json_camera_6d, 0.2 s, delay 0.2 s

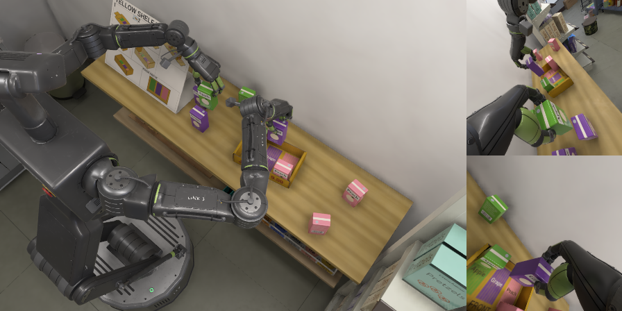R 150 -103 1324, 26 58 77, 51 -76 40, 35, tips 14 20 124, 24 70 125, 6 70 125, -10 43 56, -22 41 51. L -89 -232 1382, 2 47 88, -86 -44 25, 51, tips 14 -13 125, 24 -79 125, 6 -79 125, -10 -43 56, -22 -42 51. Base. Camera 2116, -1 -47 -88
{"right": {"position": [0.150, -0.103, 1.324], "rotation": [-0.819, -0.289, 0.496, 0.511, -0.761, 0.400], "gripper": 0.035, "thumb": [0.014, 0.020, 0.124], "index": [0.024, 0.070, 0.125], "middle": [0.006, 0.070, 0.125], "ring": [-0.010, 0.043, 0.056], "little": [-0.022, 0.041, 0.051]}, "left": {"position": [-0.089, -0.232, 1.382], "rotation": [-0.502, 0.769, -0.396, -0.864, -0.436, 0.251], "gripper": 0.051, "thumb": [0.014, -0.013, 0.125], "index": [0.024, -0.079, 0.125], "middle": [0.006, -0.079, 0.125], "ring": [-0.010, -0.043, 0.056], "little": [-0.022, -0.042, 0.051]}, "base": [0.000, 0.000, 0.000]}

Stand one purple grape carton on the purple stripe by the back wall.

{"right": {"position": [0.149, -0.083, 1.367], "rotation": [-0.824, -0.291, 0.486, 0.504, -0.769, 0.394], "gripper": 0.020, "thumb": [0.016, 0.031, 0.122], "index": [0.024, 0.063, 0.124], "middle": [0.006, 0.066, 0.123], "ring": [-0.011, 0.042, 0.056], "little": [-0.022, 0.041, 0.051]}, "left": {"position": [-0.088, -0.232, 1.382], "rotation": [-0.502, 0.768, -0.397, -0.864, -0.436, 0.250], "gripper": 0.036, "thumb": [0.014, -0.026, 0.123], "index": [0.023, -0.075, 0.125], "middle": [0.006, -0.073, 0.124], "ring": [-0.010, -0.043, 0.056], "little": [-0.021, -0.041, 0.051]}, "base": [0.000, 0.000, 0.000]}
